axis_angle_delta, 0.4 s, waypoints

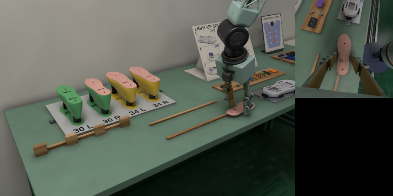R 159 -525 34, -35 -4 -94, -9 100 0, 64. Camera 1027 97 570, -49 -75 -45, -83 55 0

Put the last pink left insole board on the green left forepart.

position: 0.0 -0.1 0.1; rotation: -0.38 -0.54 -0.75 0.4; gripper: 4.3
